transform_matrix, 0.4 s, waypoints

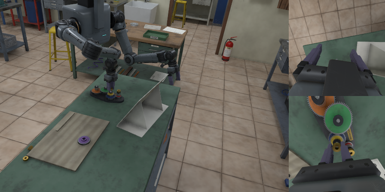R 282 -63 104, 0 0 -100, 1 100 0, 27. L 608 310 151, 34 0 -94, 0 -100 0, 94. Base. Camera 1355 -1163 1031, -48 69 -54, 79 61 8
right matrix: -1.000 0.013 -0.002 0.282 0.013 1.000 -0.003 -0.063 0.002 -0.004 -1.000 0.104; gripper: 0.027
left matrix: 0.940 0.003 0.341 0.608 0.002 -1.000 0.002 0.310 0.341 -0.001 -0.940 0.151; gripper: 0.094
base: 0.000 0.000 0.000

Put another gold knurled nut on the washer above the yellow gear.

right matrix: -1.000 0.013 -0.001 0.282 0.013 1.000 -0.003 -0.063 0.001 -0.003 -1.000 0.094; gripper: 0.000
left matrix: 0.941 0.003 0.338 0.608 0.002 -1.000 0.003 0.310 0.338 -0.003 -0.941 0.152
